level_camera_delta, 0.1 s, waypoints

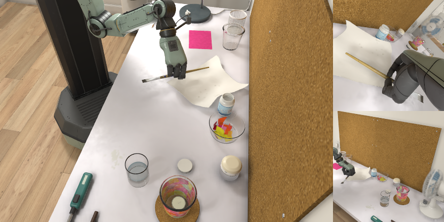R 48 757 825, 1 100 0, 28 0 -96, 0, tips 22 41 128, 25 65 131, 8 55 76, -14 52 67. Camera 786, 0 77 64, 100 -1 0

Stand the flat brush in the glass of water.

R500491500500500500500t501505498i501495497m500499500r500500500
